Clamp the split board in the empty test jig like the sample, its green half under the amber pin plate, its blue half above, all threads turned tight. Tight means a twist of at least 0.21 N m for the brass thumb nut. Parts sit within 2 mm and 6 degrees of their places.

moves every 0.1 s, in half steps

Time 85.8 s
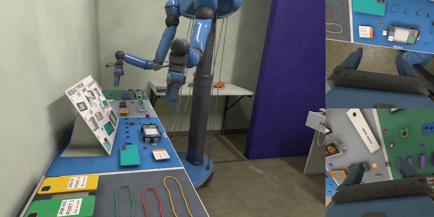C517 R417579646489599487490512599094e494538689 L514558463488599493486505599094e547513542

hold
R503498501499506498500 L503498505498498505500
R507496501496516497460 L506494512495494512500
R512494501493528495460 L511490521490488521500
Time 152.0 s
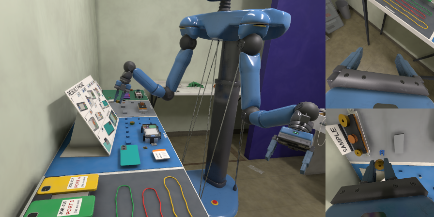C517 R435589566468594488593534516026e516579598 L607590400446564446429500571094e623581504

hold
R501494502 L500494500
R501482502e500484500 L500482500e500484500
R500468500e502466499 L500470500e501466502
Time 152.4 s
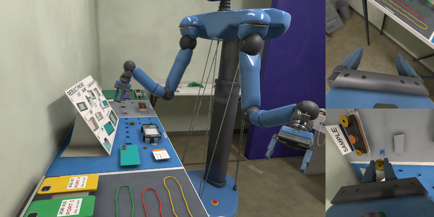C517 R435587566468594488593534516026e515577598 L607588400446564446429500571094e623580504

R500458500e500458500 L501458502e500458500
R500450500e496458497 L501450502e501458497
R500450500e496458497 L500450500e501458497
R500456500e500458500 L500456500e500458500
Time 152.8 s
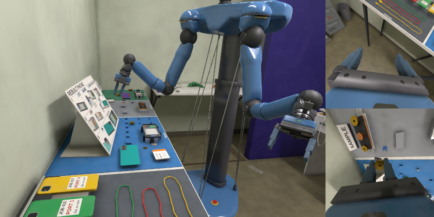C517 R435577566468594487593534516026e515568597 L607577400446564446429500571094e623570504

R500458500e500458500 L500458500e500458500
R500458500e500458500 L500458500e500458500
R501460502e502460499 L500460500e500458500
R501458502e500460500 L501458502e500460500
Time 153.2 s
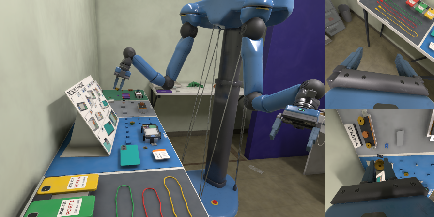C517 R435567566468594488593534516026e515558597 L607568400446564446429500571094e623561504

R500460500e500460500 L501460502e500460500
R500460500e500460500 L500460500e500460500
R500460500e502460499 L500462500e500460500
R500460500e503460501 L500462500e500460500
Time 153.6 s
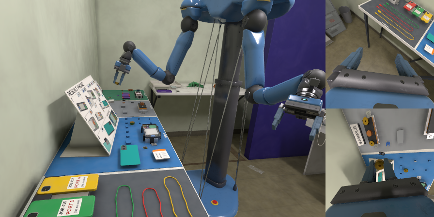C517 R435558566468594488593534516026e515549597 L607559400446564446429500571094e623552504

R500468500e505462502 L500470500e499460503
R502482499e508472503 L500480500e500472504
hold
hold
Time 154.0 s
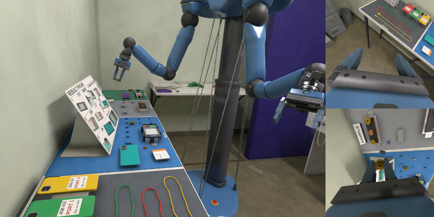C517 R435554566468594487593534516026e516544598 L607555400446564446429500571094e623546504

hold
hold
hold
R511508512504492498500
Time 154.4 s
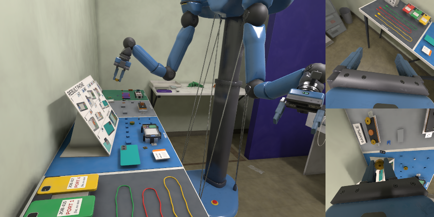C517 R435554566468594488593534516026e516544598 L607555400446564446429500571094e623546504

R522520525508484498500
R534532534512476496500
R544540545512470494500
R550548553513464491500
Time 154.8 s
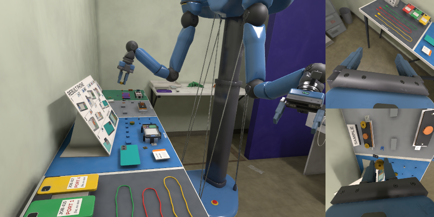C517 R442561573473596490589529535026e523546602 L607555400446564446429500571094e623546504

R555552557515458490500
R557554558515458490500
R556554556515458490500
R555554557513456491500
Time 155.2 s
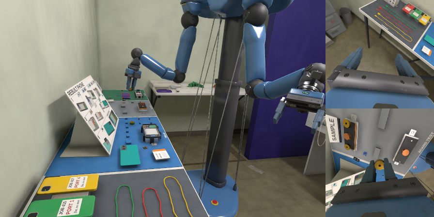C517 R455573586484598493575517564026e535549607 L607555400446564446429500571094e623546504

R556554559512456489500
R557554558511458487500
R555552555510458488500
R548546549508462489500
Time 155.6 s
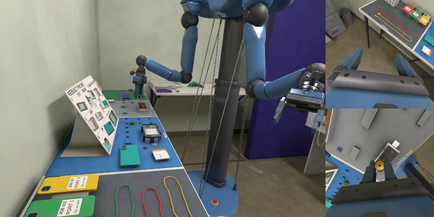C517 R466584597493600497554506584026e547550610 L607555400446564446429500571094e623546504

R540538542506468490500
R529528530503478494500
R519518519503486496500 L500500500
R509508509
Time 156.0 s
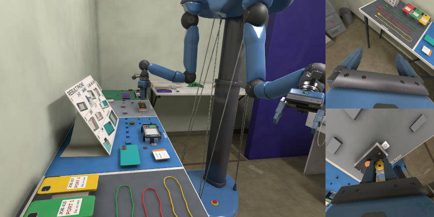C517 R474592605500600500534500594026e553549610 L607555400446564446429500571094e623546504

R501500502500498500500
R500498500
hold
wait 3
R487508505
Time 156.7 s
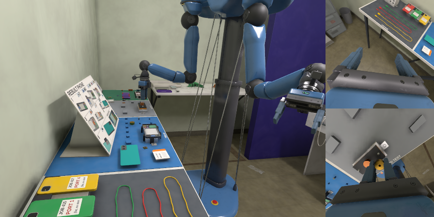C517 R475592606500600500533500594026e553549610 L607555400446564446429500571094e623546504

R475518508
R479520507
R488516504
R496512500
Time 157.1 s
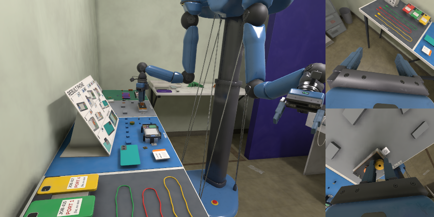C517 R470596607500600500533500594026e550550610 L607555400446564446429500571094e623546504

R500510500
R500510500
R500508500
R500504500
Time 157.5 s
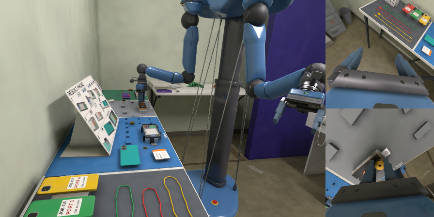C517 R470598607499600500533500594026e550550610 L607555400446564446429500571094e623546504

hold
hold
R500504500499544498500
R500504500499590498500
R500504500500606500500
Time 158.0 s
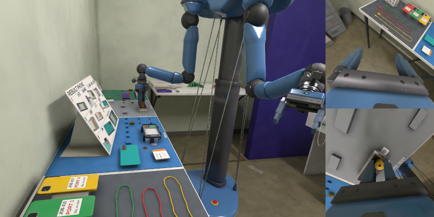C517 R470598607500600500562500579026e549550610 L607555400446564446429500571094e623546504

R500504500500608500500
R500504500499608498500
R500504500499608498500
R500504500500608500500
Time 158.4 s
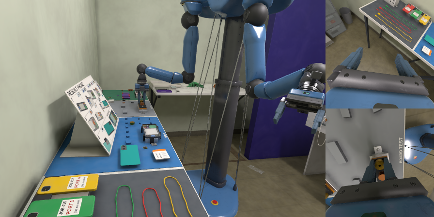C517 R470598607500600500600500509026e549550610 L607555400446564446429500571094e623546504

R501504502500608500500
R501504502499608498500
R503504501499608498500
R502504499500608500500
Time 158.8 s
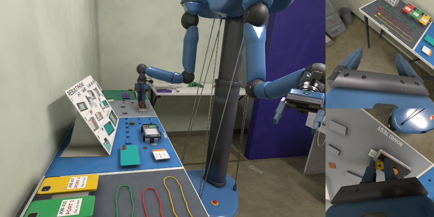C517 R470598607500600500575500433026e550550610 L607555400446564446429500571094e623546504

R502504499500608500500
R502504499499608498500
R503504501499608498500
R502504499500608500500 L500500500
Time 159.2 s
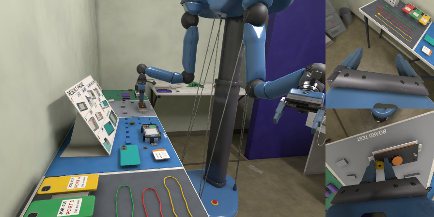C517 R470598607500600500502500400026e549550610 L607555400446564446429500571094e623546504

R502504499500608500500
R502504499498608501500
R502504499498608501500
R502504499500608500500
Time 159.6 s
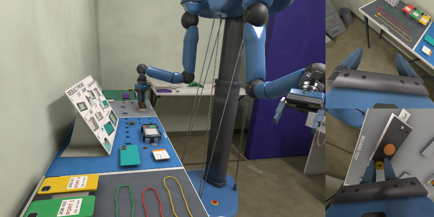C517 R470599607499600500429500430026e550550610 L607555400446564446429500571094e623546504

R502504499499608498500
R502504499498608501500
R502504499500608500500
R502504499500608500500
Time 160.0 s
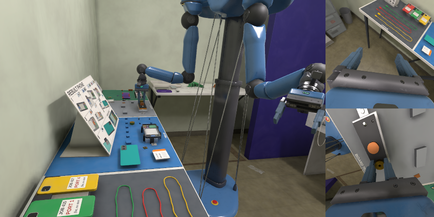C517 R470599607500600500400500504026e550550610 L607555400446564446429500571094e623546504

R502504499500608500500
R502504499500608500500
R502504499500608500500
R500504500500608500500
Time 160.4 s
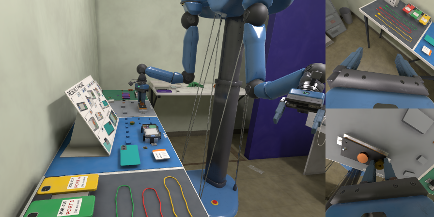C517 R470599607500600501435499576025e550550610 L607555400446564446429500571094e623546504

R500506500500600500511
R500506500500562500500
R500504500500522500500
hold
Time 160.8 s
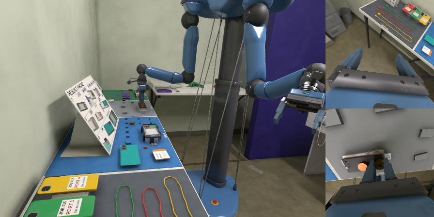C517 R470599607500600501477499597029e549550610 L607555400446564446429500571094e623546504

R500504500
hold
R502500499500494500500
R502498499498454501500
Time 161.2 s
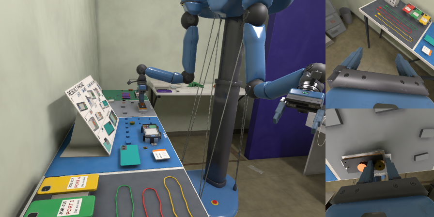C517 R470599607500600501475499597036e550550610 L607555400446564446429500571094e623546504

R500498500498412501500
R498500501500394500500
R498500501500392500500
R500498500500390500500
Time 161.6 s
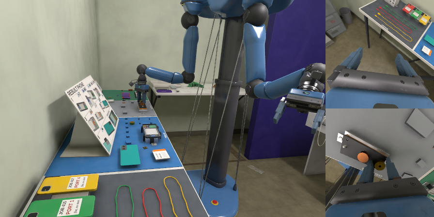C517 R470599607500600500416500555037e550550610 L607555400446564446429500571094e623546504

R500498500500390500500
R500500500500392500500
R500500500500392500500
R500500500500390500500
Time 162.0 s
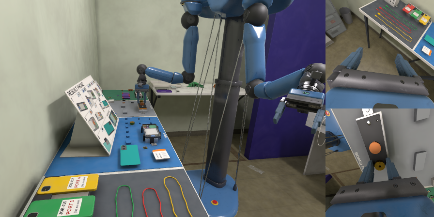C517 R470599607500600500403500474037e550550610 L607555400446564446429500571094e623546504

R500498500500390500500
R500498500500392500500
R500500500500390500500
R500500500500390500500
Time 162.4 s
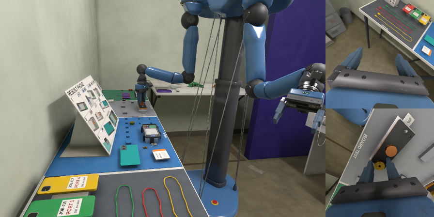C517 R470599607500600500455500411037e550550610 L607555400446564446429500571094e623546504

R501500502500392500500
R501498502500392500500
R500498500500390500500
R500500500500390500500
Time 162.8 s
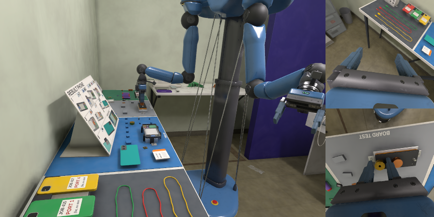C517 R470599607500600500536500407037e550550610 L607555400446564446429500571094e623546504

R500500500500390500500
R500498500500390500500
R500498500500392500500
R500500500500392500500
